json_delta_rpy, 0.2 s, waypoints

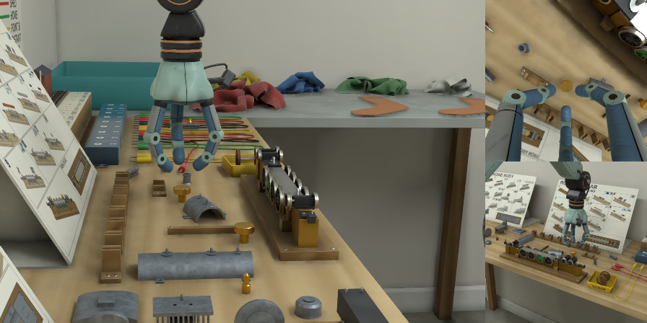R 538 65 64, -1 0 -100, -35 94 0, 36, tips 0 -27 146, 22 13 145, -22 13 146. Base. Camera 340 1053 304, 10 -97 -23, -99 -11 3

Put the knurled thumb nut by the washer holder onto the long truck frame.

{"arm": {"position": {"x": -0.2, "y": -0.4, "z": -13.4}, "rotation": {"roll": 0.2, "pitch": -0.4, "yaw": 0.0}, "grip": 0.19, "thumb": {"thumb_x": 0.0, "thumb_y": 1.9, "thumb_z": -0.5}, "index": {"index_x": -2.6, "index_y": -1.2, "index_z": -1.2}, "middle": {"middle_x": 2.8, "middle_y": -1.6, "middle_z": -1.3}}}
